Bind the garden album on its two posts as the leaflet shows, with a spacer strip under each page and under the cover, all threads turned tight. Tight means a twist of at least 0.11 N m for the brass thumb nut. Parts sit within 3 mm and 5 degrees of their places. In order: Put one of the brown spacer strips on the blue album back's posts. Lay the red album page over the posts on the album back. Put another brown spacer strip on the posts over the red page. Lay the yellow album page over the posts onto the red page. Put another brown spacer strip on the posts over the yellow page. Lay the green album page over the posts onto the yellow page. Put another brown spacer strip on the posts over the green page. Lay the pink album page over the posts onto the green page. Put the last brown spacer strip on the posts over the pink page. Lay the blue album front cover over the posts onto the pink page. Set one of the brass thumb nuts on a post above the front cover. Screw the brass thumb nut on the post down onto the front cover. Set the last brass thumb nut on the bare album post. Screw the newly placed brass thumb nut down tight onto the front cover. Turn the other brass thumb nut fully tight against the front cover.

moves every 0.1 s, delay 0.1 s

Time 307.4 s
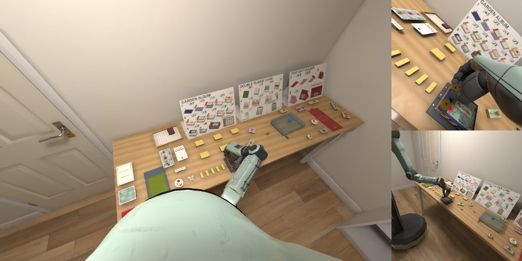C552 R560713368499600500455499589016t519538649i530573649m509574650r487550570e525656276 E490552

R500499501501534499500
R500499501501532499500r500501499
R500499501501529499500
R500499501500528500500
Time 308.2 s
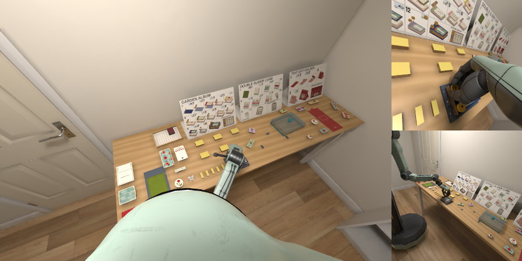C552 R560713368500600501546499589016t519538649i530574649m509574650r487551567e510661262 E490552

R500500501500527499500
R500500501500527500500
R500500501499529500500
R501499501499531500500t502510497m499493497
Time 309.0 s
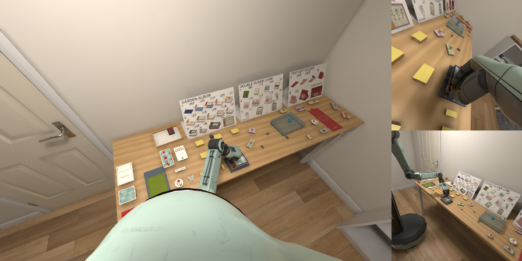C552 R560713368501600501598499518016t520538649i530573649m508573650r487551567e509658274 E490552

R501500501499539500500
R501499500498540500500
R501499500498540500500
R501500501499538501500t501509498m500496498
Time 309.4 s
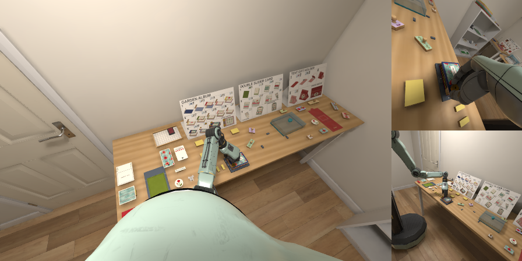C552 R560713368502600500591498459016t520538649i530573649m508573650r487551567e512651292 E490552

R501500500499525501500t500503499i500499500m500498499
Rt501500500i500501500m500499500
Rt501499500m500501500
Ri500502500
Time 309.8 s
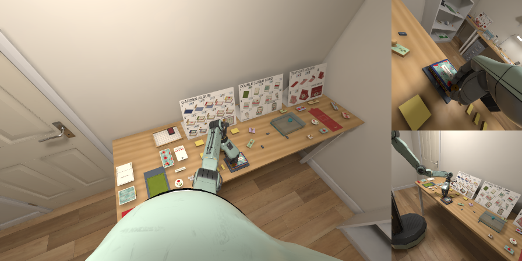C552 R560713368502600499570498429017t519537649i530573649m508573650r487551567e515644304 E490552

Rt501499500m500502500
R500500500t501498500i500503500m500503500
Rt501497500i500503500m500503500
Ri500501500m500503500
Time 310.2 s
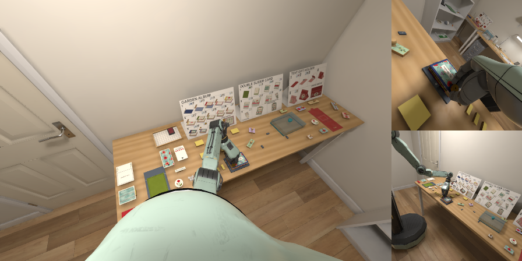C552 R560713368501600499570498429021t520535649i530575649m508575650r487551567e516644305 E490552

Rt500499500
R500500500500498500500m500502500
R500500500500485500500
R500500500500469500500
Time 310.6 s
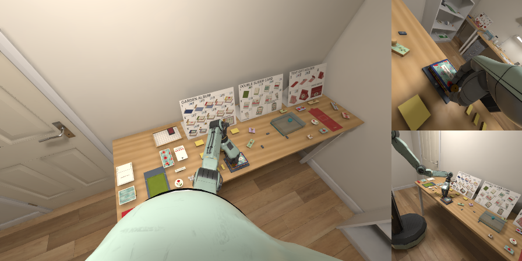C552 R560713368501600499571498430025t520533649i530577649m508578649r487551567e516644304 E490552

R499500499500461500500i500502500m500501500r500498505
R499499499501458500500i500502501r500497508
R499500499501458500500t499500500i500502501r500497508
R500500499501460499500r500499507
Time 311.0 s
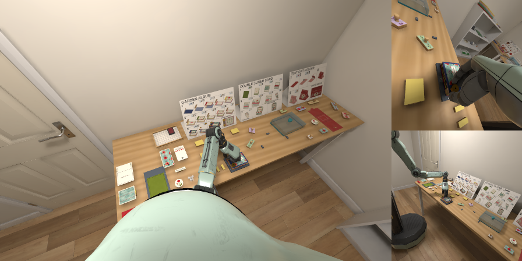C552 R560713368501600499597499477027t520533649i530578649m508579650r487549572e511654287 E490552

R500500500501462499500i500501500
R500500500501465500500
R500500500501467500500r500500501
R500500500501469500500r500500501
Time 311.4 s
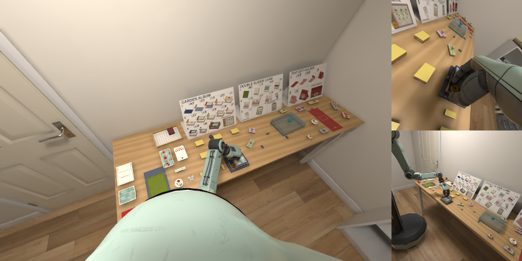C552 R560713368502600500594499535028t519532649i530579650m508579650r487548579e509659271 E490552

R500500499501471500500
R500500500501472500500
R500501500501473500500
R500500500501474500500
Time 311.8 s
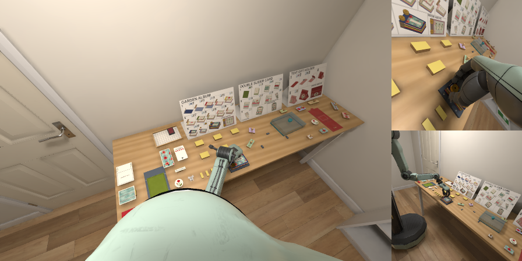C552 R560713368501600501568498573028t519532649i530580650m508579650r487548580e509661263 E490552

R500500500500474501500
R500500500500474501500
R501500500500473500500
R501500500500473500500
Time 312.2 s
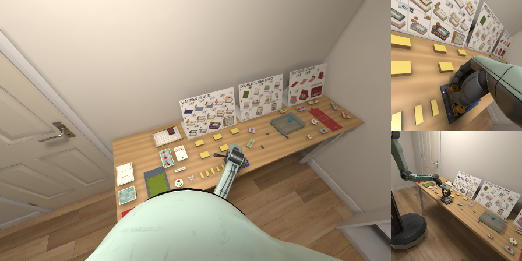C552 R560713368501600502534498594028t519532649i530580650m508579650r487548580e511661263 E490552

R500500500500472500500
R500500500500470501500
R501500500500469501500
R501500500500467500500
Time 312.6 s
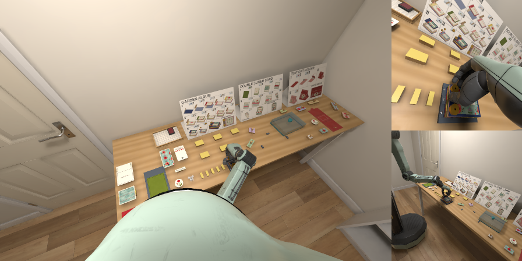C552 R560713368500600502490498599028t519533649i530580650m508579650r487548580e518659268 E490552

R500500500500463500500
R501500500499461500500
R501500500499459500500
R500500500499459501500
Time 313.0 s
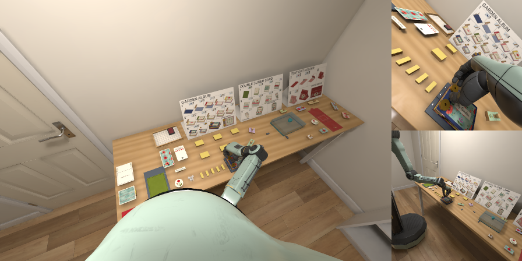C552 R560713368500600502439498579028t519533649i530580650m508579650r487548580e529653280 E490552

R500500500499461501500
R500501500499463500500
R499500500499475500500
hold
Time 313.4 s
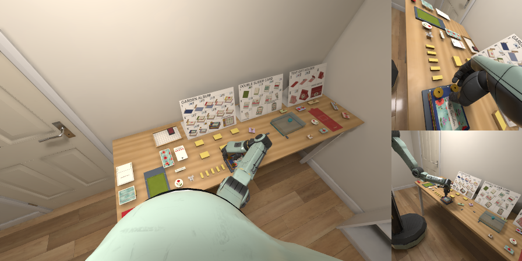C552 R560713368498600502405498530027t520533649i530580650m508579650r487548580e540642296 E490552

hold
hold
Rt500501500i500499500
R500501500t500505500i500496500m500496500
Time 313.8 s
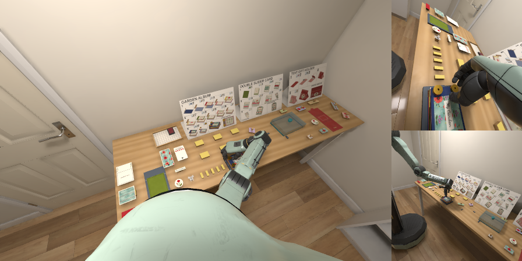C552 R560713368498600501403498523028t519533649i530580650m508579650r487548580e542639299 E490552

Ri500495500
Rt500505500i500495500m500496500
Rt500505500i500495500m500496500
Rt500503499i500499500m500499500
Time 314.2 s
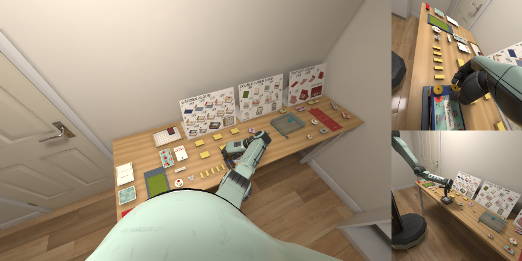C552 R560713368498600501403498523020t519536649i530575650m508576650r487548580e542639299 E490552

Rt501507498i500498499m500499499r500500498
Rt501510496i499497498m500498498r500500496
R500501500500501500500t501510497i499496498
R500500500500512500500i499495498m500497499r500500496
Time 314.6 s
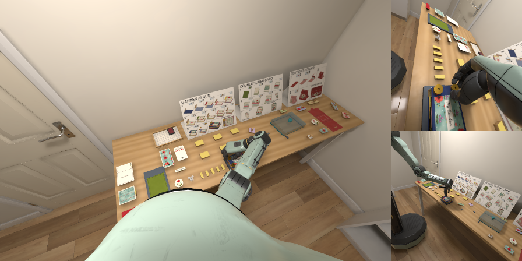C552 R560713368498600500403498523016t519539648i531574650m508574649r487548577e541639299 E490552

R499499500500526500500r500500497
R499499500500535500500r500500497
R500499500500539500500t502509498r500501497
R500499500501540500500i499495499r500501497
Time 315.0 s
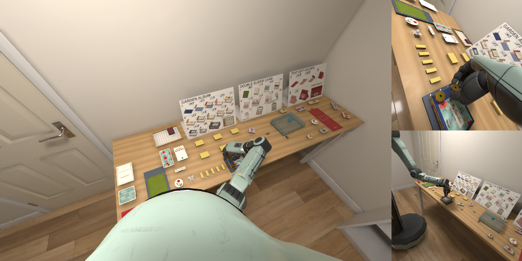C552 R560713368498600500420499561016t519539648i531574649m508573649r487548573e536647289 E490552

R499499500501540499500
R499499500501538499500r500501497
R500499500501536500500
R500500500501534500500
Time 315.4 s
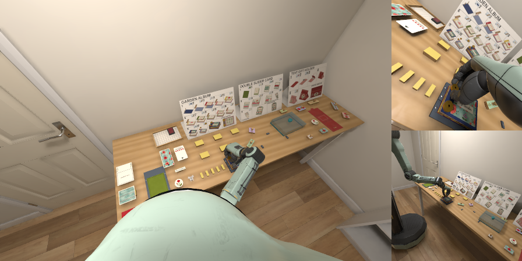C552 R560713368499600501469499595016t519539648i530574650m508573649r487550569e523657274 E490552

R500500501500533499500r500502499
R500499501500531499500
R500499501500528499500
R500499501500527499500
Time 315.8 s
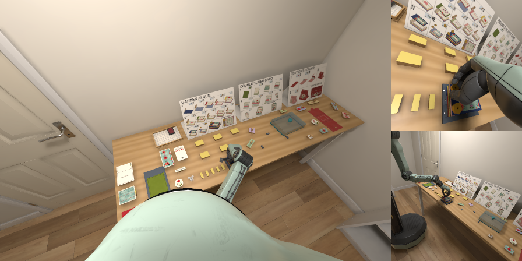C552 R560713368499600501518499598016t519539648i530574650m508573649r487552568e514660265 E490552

R500499501500527499500
R500500501500526499500
R500500501500526499500
R500500500500526499500
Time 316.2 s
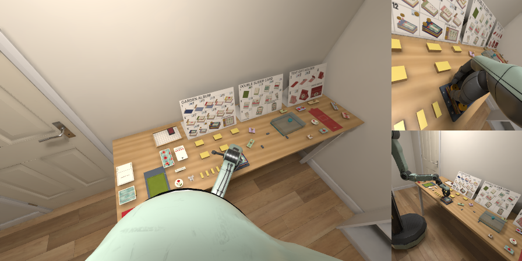C552 R560713368500600501555499583016t519539648i530574650m508573649r487552568e510661262 E490552

R500500500500527499500
R501500501500528500500
R501499501500530500500
R501499501499532500500
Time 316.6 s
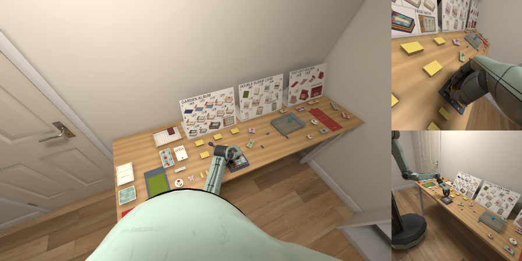C552 R560713368501600502585498553016t519539648i530574650m508573649r487552568e509661265 E490552

R501500501499534500500
R500500501499535500500
R500500501499537500500
R501499501499539500500
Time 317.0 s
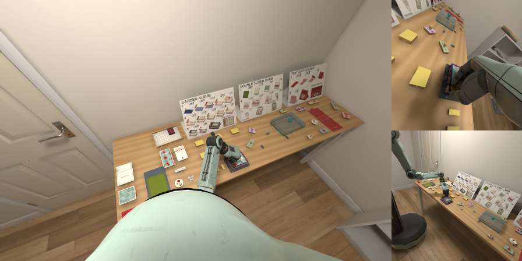C552 R560713368502600501600498502016t519539648i530574650m508573649r487552568e509658276 E490552

R501499500499540500500
R501500500499540501500
R501501500499540501500
R501500500498531501500t501505499i500498500m500499500
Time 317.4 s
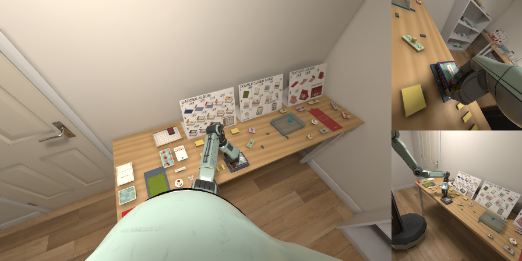C552 R560713368502600500583499444016t519538648i530574650m508573649r487552568e513650295 E490552

R501499500498514501500t501500500i500501500m500500501
Rt500499500m500501500
Ri500501500
Rt501500500i500501500m500501499
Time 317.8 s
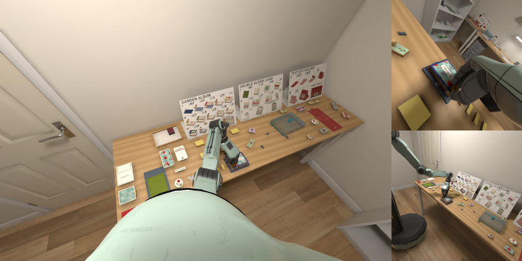C552 R560713368502600499570498429019t518536649i530575650m508574649r487552568e515644305 E490552

Rt501499500i500502500m500502500
Rt501497500i500503500m500503500
Ri500503500
Rr500500501
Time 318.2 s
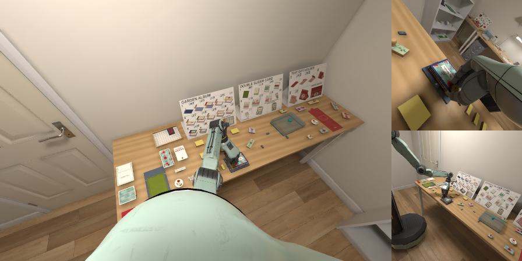C552 R560713368501600498570498429023t519534649i531577650m508576649r487552568e516643305 E490552

Rt500499500m500502501r500498505
R499501500500491500500i500501500m500502501r500497508
R500500500500475500500m500502501r500497508
R500500499501463500500i500501500r500499506
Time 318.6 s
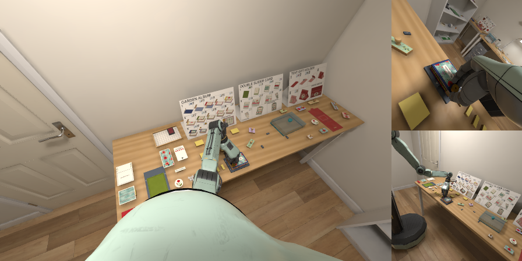C552 R560713368501600498578498437026t519533649i531579650m508578650r487549574e515645303 E490552

R499499499501459500500m500501500r500500504
R499499499500458500500
R500500500501459500500
R500501500501461500500
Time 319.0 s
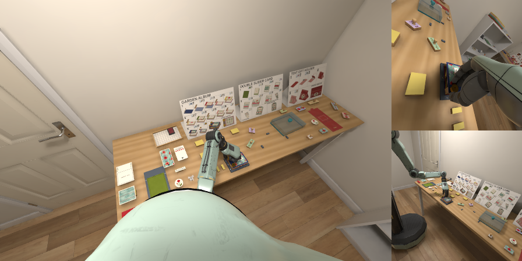C551 R560713368501600499600499495027t519533649i531579650m508579650r487549579e511655285 E490552

R500501499501464499500
R500500499501466499500
R500500499501468500500
R500500500501471500500
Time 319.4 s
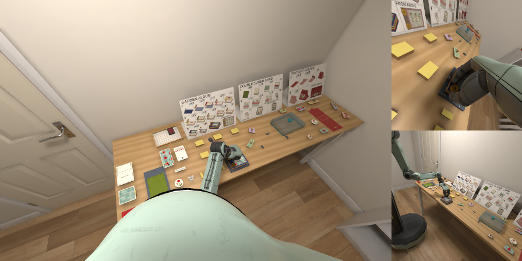C552 R560713368502600500588498548027t519533649i531580650m508579650r487549579e509660269 E490552

R500500500501472500500
R500500500501473501500
R500500500501474501500
R500500500500474500500
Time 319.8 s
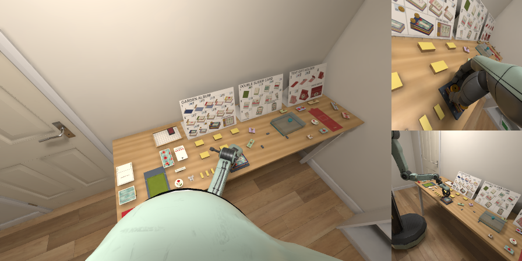C552 R560713368501600501560498580027t519533649i531580650m508579650r487549579e509661262 E490552

R500501500500473500500
R501500500500473500500
R501500500500473500500
R500500500500473501500
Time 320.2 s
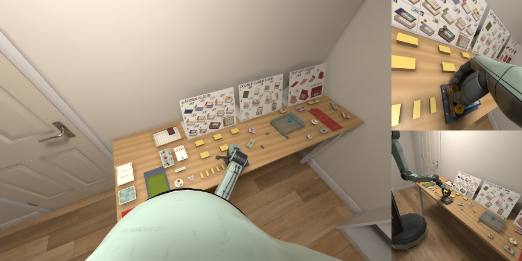C552 R560713368501600501522498597027t519533649i531580650m508579650r487549579e512661263 E490552

R500500499500471501500
R501500500500470500500
R500500500500468500500
R500500500499464501500
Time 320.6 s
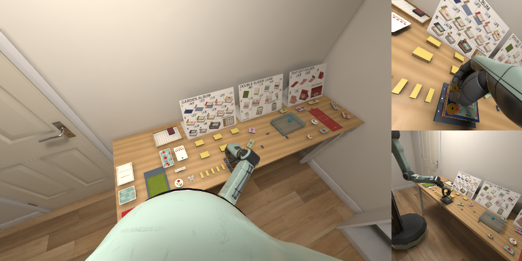C552 R560713368500600502477498597027t519533649i531580650m508579650r487549579e519659269 E490552

R501500500499462501500
R501500500499460500500
R500500500499458500500
R500500500499459501500
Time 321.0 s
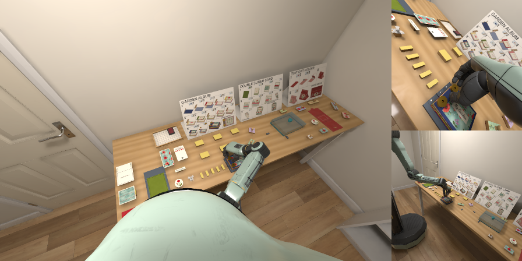C552 R560713368499600502426498567027t519533649i531580650m508579650r487549579e531652282 E490552

R500501500499462501500
R499501500499470500500t500499500
R499500500499485500500
hold
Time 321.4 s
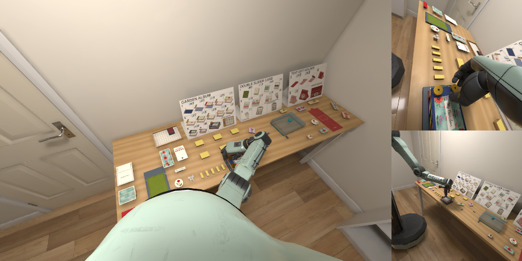C552 R560713368498600501403498523027t520533649i531580650m508579650r487549579e541640298 E490552

Rt499499500
hold
Rt500503500i500497500m500497500
R500501500t500505500i500496500m500495500
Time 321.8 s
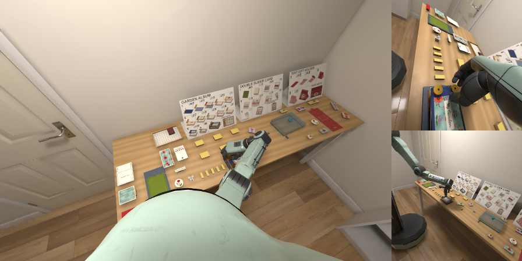C552 R560713368498600500403498522028t519532649i531579650m508579650r487549579e542639299 E490552

Ri500496500
Rt500505500i500495500m500495500
Rt500501500i500501500m501500500
Rt500504499i500499500m500499500
Rt501508498i500498499m500498499r500500497
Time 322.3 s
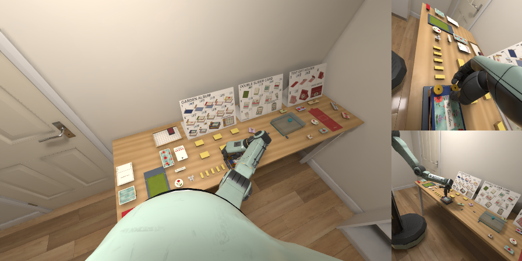C552 R560713368498600500403498522020t519536649i531575650m508574650r487549579e542639299 E490552

Rt501510497i499496499m499496498
R500501500500507500500r500500496
R500500500500521500500t501510498i499495499m500495499r500500497
R499499499500532500500t501509498m500496499r500500497
R499499499500538500500r500500497
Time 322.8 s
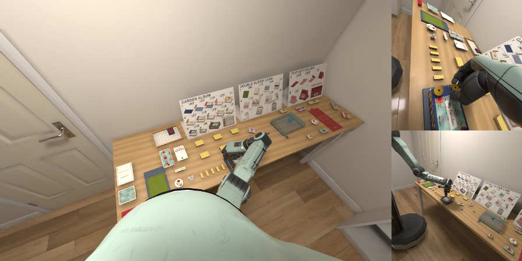C552 R560713368498600500407498537017t519538648i530574650m508573649r487549575e539643295 E490552

R500500500501541500500r500501497
R500500500501541500500r500501497
R500499500501539499500
R500499500500537499500r500501497
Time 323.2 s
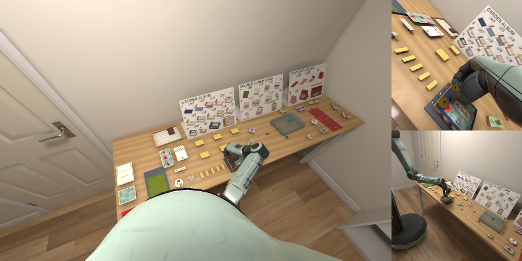C552 R560713368498600501444498583017t519538648i530574650m508573650r487550571e528654279 E490552

R500500500500536500500
R500500501501534499500
R500499500501531499500r500501499
R500499500501529499500
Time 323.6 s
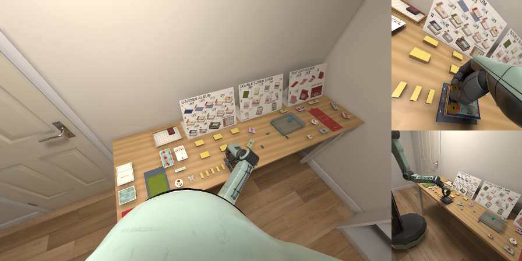C552 R560713368499600501496499600017t519538648i530574650m508573650r487551568e517659267 E490552

R500500501500528499500
R500499501500527499500
R500499501500526500500
R500499501500526500500
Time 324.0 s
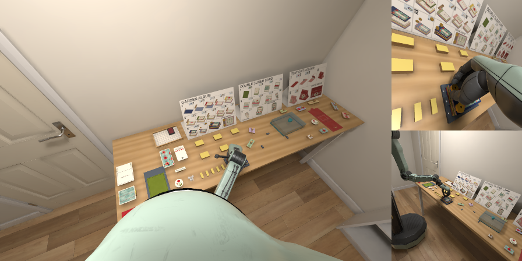C552 R560713368500600501538499592017t519538648i530574650m508573650r487552568e511661262 E490552

R500500500500526499500
R500500500500527499500
R500500501500528500500
R500499501500529500500
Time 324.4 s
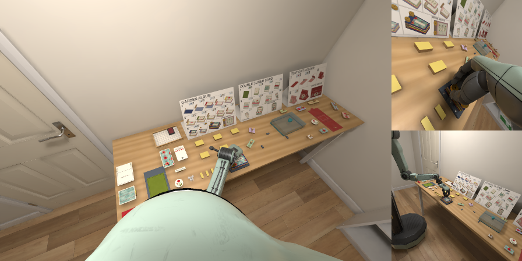C552 R560713368501600501572498569017t519538649i530574650m508573650r487552568e509661263 E490552

R500500501500531500500
R500500501499533500500
R501500501499535500500
R501500501499537500500
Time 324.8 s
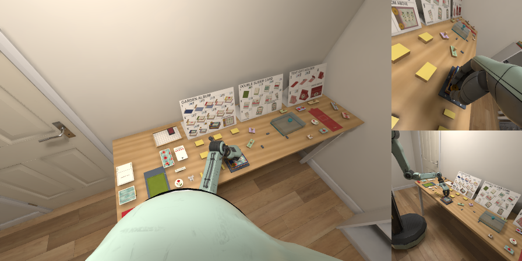C552 R560713368502600501596498528017t519538649i530573650m508573650r487552568e509659272 E490552

R500500500499538500500
R501499500499539500500
R501500500499540501500
R500501500499540501500
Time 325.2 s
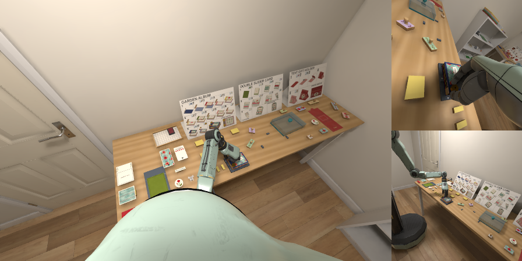C552 R560713368502600500596498471017t518537648i530573650m508573650r487552568e511653288 E490552

R500501500499536501500t503507499i500499500m500497499
R500500499499521501500t501501500i500499500m500499500
R500500499499507501500t500499500i500501500m500501500
Rt500499500
